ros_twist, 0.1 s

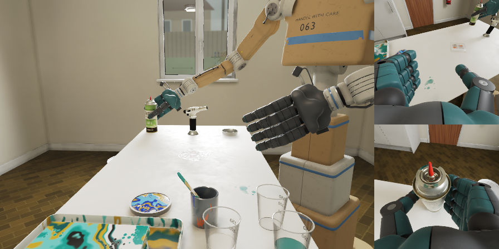R 455 -742 104, 67 -47 -58, -57 -82 0, 62, tips 0 -55 180, 43 33 184, 14 33 184, -14 33 184, -43 33 184. L 589 76 192, 33 -82 -47, -93 -37 0, 100, tips 0 65 180, 43 -61 184, 14 -61 184, -14 -61 184, -43 -61 184. Camera 1227 492 365, -63 -75 -22, -77 64 -1

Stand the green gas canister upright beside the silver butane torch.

right_twist: {linear: {x: -0.001, y: 0.000, z: 0.000}, angular: {x: 0.00, y: 0.00, z: 0.00}}
right_gripper: {position: 0.065}
right_thumb: {thumb_x: 0.000, thumb_y: -0.014, thumb_z: 0.000}
right_index: {index_x: 0.000, index_y: 0.010, index_z: 0.001}
right_middle: {middle_x: 0.000, middle_y: 0.010, middle_z: 0.001}
right_ring: {ring_x: 0.000, ring_y: 0.010, ring_z: 0.000}
right_little: {little_x: 0.000, little_y: 0.010, little_z: 0.001}
left_twist: {linear: {x: 0.000, y: 0.000, z: 0.000}, angular: {x: 0.00, y: 0.00, z: 0.00}}
left_gripper: {position: 0.100}
left_thumb: {thumb_x: 0.000, thumb_y: 0.000, thumb_z: 0.000}
left_index: {index_x: 0.000, index_y: 0.000, index_z: 0.000}
left_middle: {middle_x: 0.000, middle_y: 0.000, middle_z: 0.000}
left_ring: {ring_x: 0.000, ring_y: 0.000, ring_z: 0.000}
left_little: {little_x: 0.000, little_y: 0.000, little_z: 0.000}
